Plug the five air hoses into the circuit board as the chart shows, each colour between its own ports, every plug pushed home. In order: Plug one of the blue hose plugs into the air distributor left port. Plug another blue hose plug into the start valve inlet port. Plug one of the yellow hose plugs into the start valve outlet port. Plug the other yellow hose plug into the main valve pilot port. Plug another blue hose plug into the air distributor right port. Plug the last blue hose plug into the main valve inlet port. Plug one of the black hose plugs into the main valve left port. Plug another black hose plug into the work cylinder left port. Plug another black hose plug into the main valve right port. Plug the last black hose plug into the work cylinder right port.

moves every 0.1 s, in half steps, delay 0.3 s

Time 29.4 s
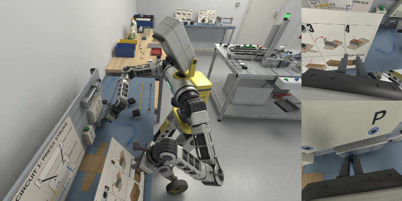C539 R423692432436577505507499600012e461634499 L486654334442579518530500596023e570661327

R499500498498500501512
hold
hold
R500500500
R507488499
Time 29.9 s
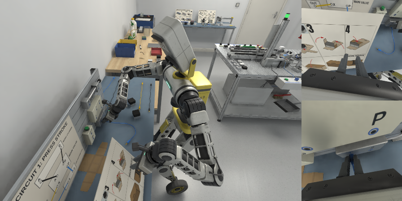C539 R423692432436577504506500600024e461634500 L486654334442579518530500596023e570661327

R518464500
R537448494500494500500
R558446484501480502500e495468510
R572460477504464505500
R580480470504454505500
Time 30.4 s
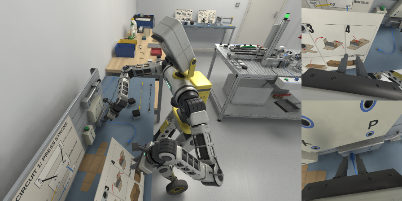C539 R427686431436577503505500600024e461631501 L486654334442579518530500596023e570661327

R583498467501452502500
R587506466502450496500
R590508466500450494500e500494503
R590506466500450497500
R587508466497450500500
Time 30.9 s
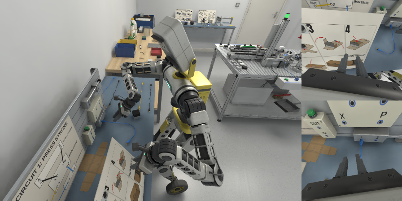C539 R449681423439576478464498593024e461628503 L486654334442579518530500596023e570661327

R582516469494450502500
R567528468493452504500
R551538461494456505500
R530544458495468504500e502524485
R507542462497482500500e501516480
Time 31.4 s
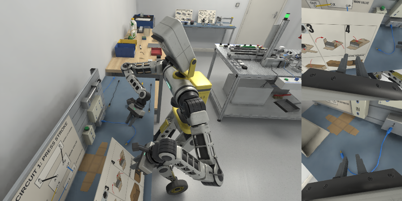C539 R471685415455574450426500567024e461630503 L486654334442579518530500596023e570661327

R496530474499492498500
hold
R499502498
hold
hold
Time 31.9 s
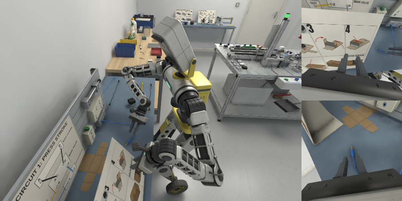C539 R475693407463573442416500554024e462635499 L486654334442579518530500596023e570661327

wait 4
R488520486503504497500
R479540473506506498500
R479542470506504498500
R483534475
R489526481
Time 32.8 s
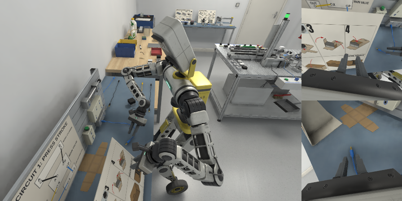C539 R472698404462574445417500556024e462637496 L486654334442579518530500596023e570661327

R491518487
R495508494
hold
hold
R500500500500500500476
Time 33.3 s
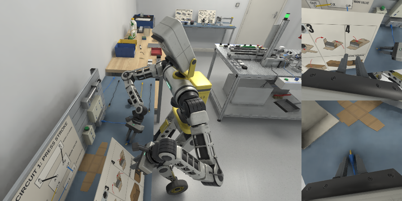C539 R469704399463575446417500556024e463640492 L486654334442579518530500596023e570661327

hold
hold
hold
hold
hold
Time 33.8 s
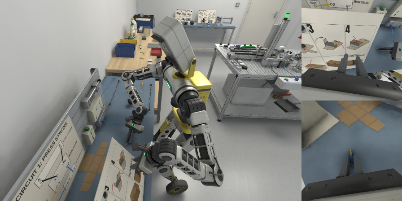C539 R469704399463575446417500556012e463640492 L486654334442579518530500596023e570661327

R498478501500502500500e495480497
R494454502500508500500e492470497
R484440503502520499500e492468491
R473438505502532499500e494472484
R464446505500540500500e497482479
R456460501497546500500e501490470
R448470495497546500500e502494466
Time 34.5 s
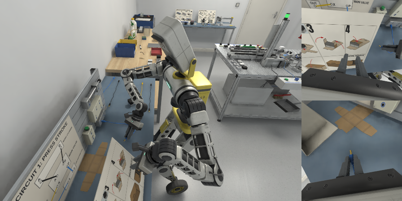C539 R466692400456576452426500568012e461634490 L486654334442579518530500596023e570661327

R441476490497546500500
R444484485498546501500
R450494480500546500500
R449502475501546502500
R448506477501546502500
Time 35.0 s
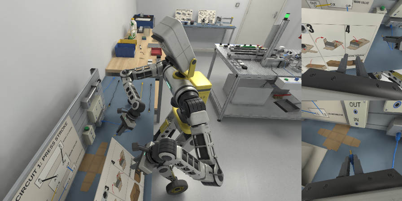C539 R452684398439575473461502592012e463633480 L486654334442579518530500596023e570661327

R443508481501540502500
R440510483500532500500
R445512489500520500500
R456510496500508500500
R475506498498502501500
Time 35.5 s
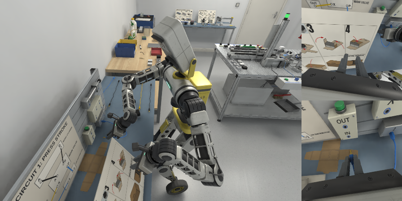C539 R437686392434575500500500600012e469635464 L486654334442579518530500596023e570661327

R490502501
hold
hold
hold
R484500500501500502500
R472500501503502500500
